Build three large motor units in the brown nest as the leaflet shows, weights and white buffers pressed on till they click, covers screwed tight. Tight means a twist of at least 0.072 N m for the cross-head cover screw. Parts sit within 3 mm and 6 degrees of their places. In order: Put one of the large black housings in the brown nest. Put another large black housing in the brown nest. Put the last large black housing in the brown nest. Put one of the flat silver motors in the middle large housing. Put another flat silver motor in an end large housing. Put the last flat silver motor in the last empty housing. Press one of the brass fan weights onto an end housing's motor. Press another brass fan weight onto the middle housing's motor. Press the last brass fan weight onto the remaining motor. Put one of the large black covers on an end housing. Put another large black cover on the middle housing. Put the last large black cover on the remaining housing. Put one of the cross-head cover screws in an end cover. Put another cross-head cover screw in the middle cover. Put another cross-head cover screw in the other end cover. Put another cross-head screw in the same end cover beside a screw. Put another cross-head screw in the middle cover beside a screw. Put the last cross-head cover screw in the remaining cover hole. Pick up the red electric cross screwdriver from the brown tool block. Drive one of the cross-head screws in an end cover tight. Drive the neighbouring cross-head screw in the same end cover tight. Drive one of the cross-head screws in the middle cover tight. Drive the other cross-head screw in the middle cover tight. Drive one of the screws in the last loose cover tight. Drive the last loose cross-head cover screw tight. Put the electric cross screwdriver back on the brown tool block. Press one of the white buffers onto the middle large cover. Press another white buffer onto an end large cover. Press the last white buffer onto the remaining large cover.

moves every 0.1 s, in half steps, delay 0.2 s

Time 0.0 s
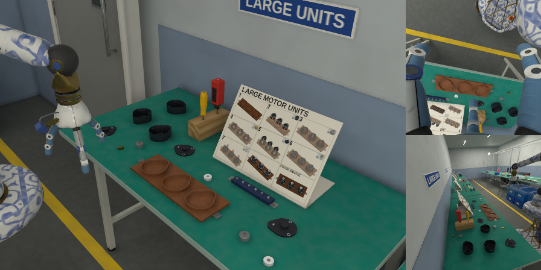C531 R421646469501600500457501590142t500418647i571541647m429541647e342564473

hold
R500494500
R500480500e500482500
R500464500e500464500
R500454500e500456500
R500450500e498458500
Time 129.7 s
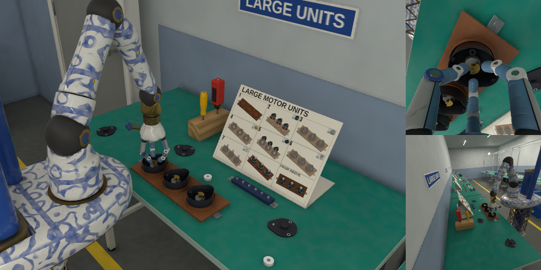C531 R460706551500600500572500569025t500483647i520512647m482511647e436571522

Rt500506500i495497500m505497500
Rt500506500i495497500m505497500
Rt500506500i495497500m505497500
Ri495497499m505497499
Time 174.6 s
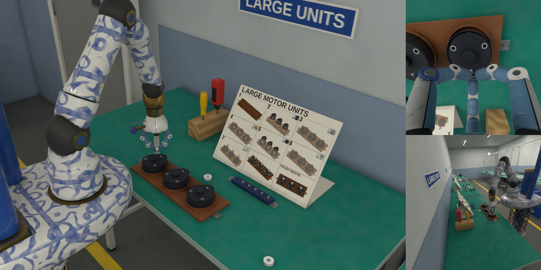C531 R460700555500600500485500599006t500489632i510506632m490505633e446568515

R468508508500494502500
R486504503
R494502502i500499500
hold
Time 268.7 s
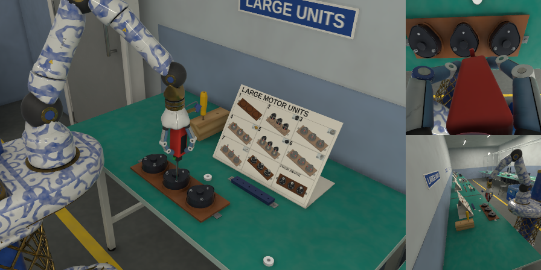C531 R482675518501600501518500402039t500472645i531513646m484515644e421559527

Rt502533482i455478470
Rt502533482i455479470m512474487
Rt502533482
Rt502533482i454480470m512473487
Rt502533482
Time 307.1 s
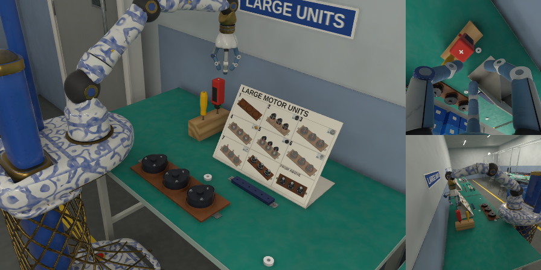C531 R528650626500600500579500439037t500473646i523513646m477513646e457582588

R545512476500580500500t500499500
R541528478500580500500
R533546482500576498500
R523568487500566498500
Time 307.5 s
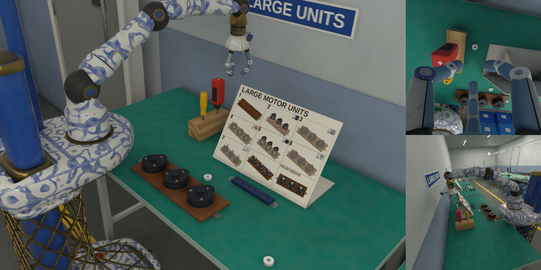C531 R538651621500600500530500404040t500471647i525514647m476514646e464590588

R510586494500552500500
R504594498500536500500
R502596500500524498500
R500594500500512498500
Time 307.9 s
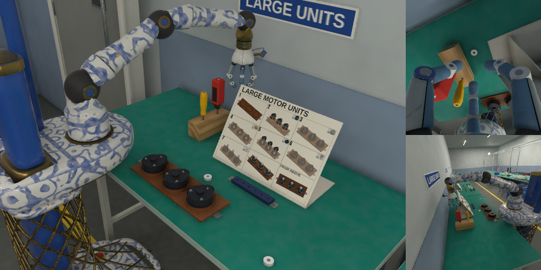C531 R543665618500600500481500402040t500472647i525514647m476514647e467596589

R498594500
R500596500
R498590500
R490580494
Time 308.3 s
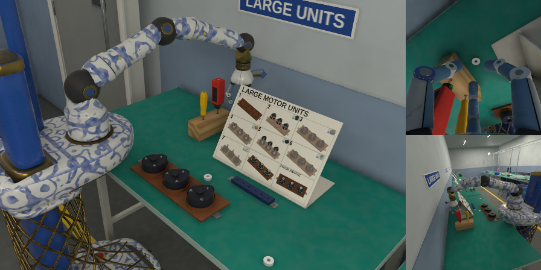C531 R543686618500600500470500405040t500472647i525514647m476514647e469603592

R481566489
R471548483
R465534478
R465522476
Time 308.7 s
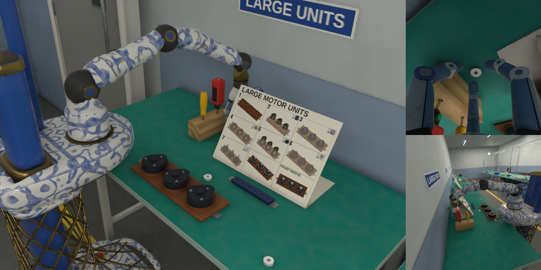C531 R541704617500600500470500405040t500472647i525514647m476514647e470609594

R471514481
R484508491
hold
hold
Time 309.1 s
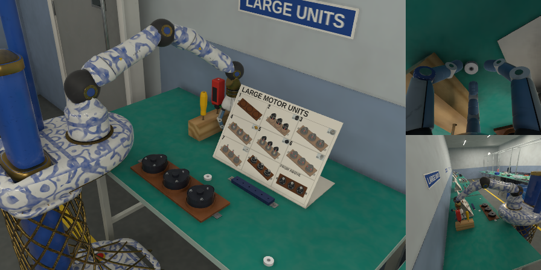C531 R535709613500600500470500405040t500472647i525514647m476514647e467604595

hold
hold
R498504500
R496508502
R496510502
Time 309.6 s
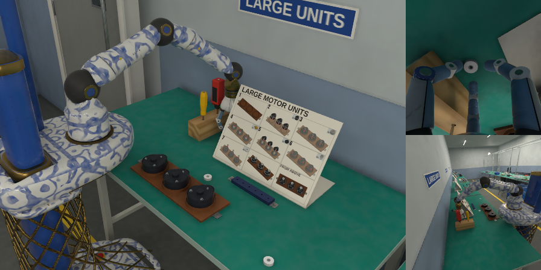C531 R534710612500600500470500405040t500472647i525514647m476514647e467604595

R496510502
R496512502
R498510502
R498510502
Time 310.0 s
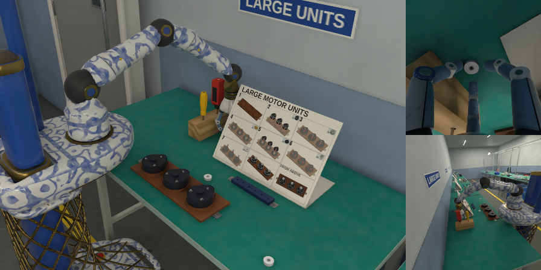C531 R533712613500600500470500405040t500472647i525514647m476514647e467605595

R498510500
R500510500
R500510500
R500512500
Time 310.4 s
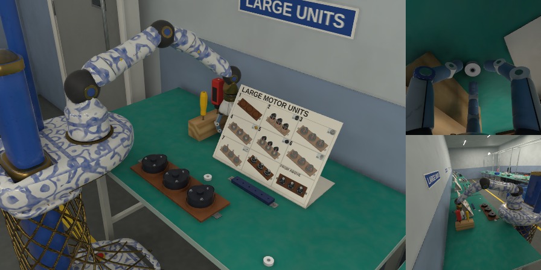C531 R532715613500600500470500405040t500472647i525514647m476514647e467606596

R500512500
R500510498
R500500500
hold
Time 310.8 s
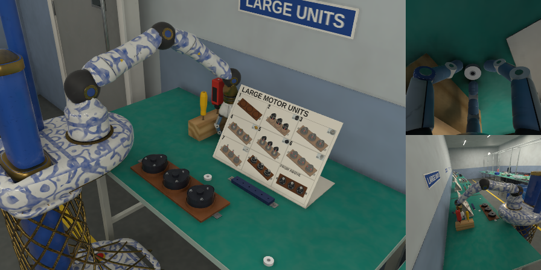C531 R532717613500600500470500405040t500472646i524514646m476514646e467608596

hold
hold
hold
hold
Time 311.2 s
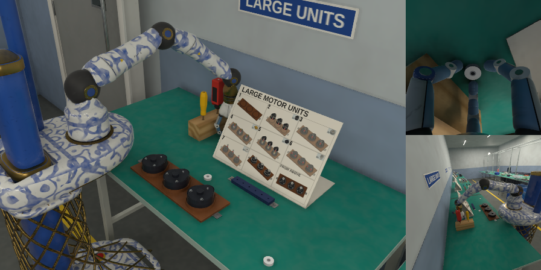C531 R532717613500600500470500405040t500472646i525514646m476514646e467607596

hold
Rt500503500i498499500m502499500
Rt500505500i496498500m504498500
Rt500505500m504498500
Rt500505500i496498500m504498500
Rt500505500i496498500m504498500
Rt500505500i496498500m504498500
Rt500505500i496498500m504498500
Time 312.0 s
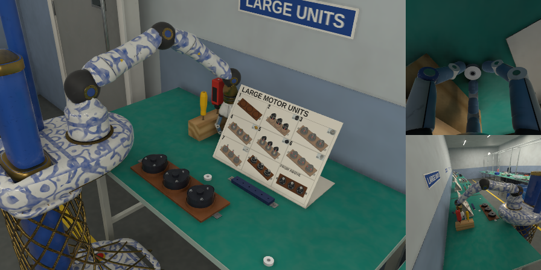C531 R532717613500600500470500405031t500477646i521512646m479512646e467607596

Rt500502500i496497500m504497500
Rt500502499i497498499m504498499
Rt500503498i496498498m504498498
Ri497498498
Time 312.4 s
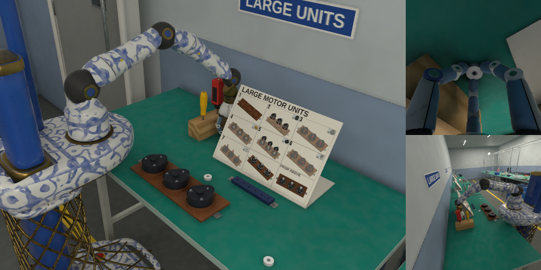C531 R532717613500600500470500405025t500481647i518511647m482510647e467607596

hold
Rt500502499
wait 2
R508484502
R518466507
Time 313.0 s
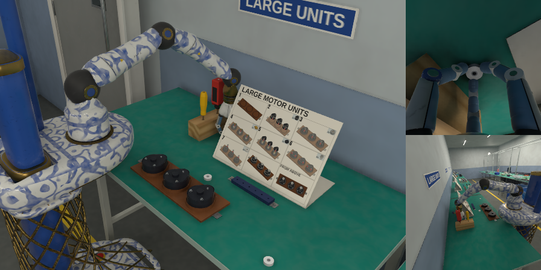C531 R532717613500600500470500405024t500481646i518510646m482510647e467607596

R529454513
R537446518
R533436516
R525422511
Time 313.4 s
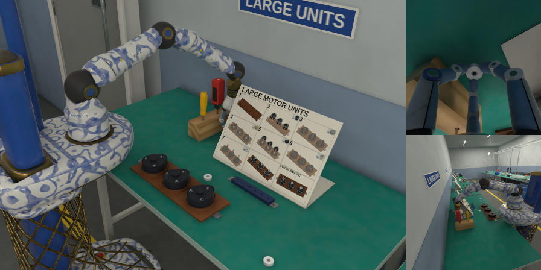C531 R537709615500600500470500405024t500481646i518510646m482510647e468607595

R514406505
R504394502
R500388500500498500500
R498386500500494500500
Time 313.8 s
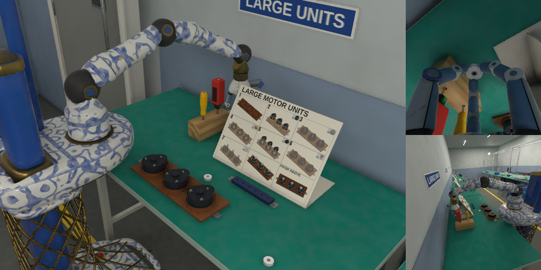C531 R542691617501600500470500405024t500481646i518510646m482510647e468604593

R498388500500488502500
R496388498500484502500i496499498m503497498
R490390490500480500500
R479396475500474500500
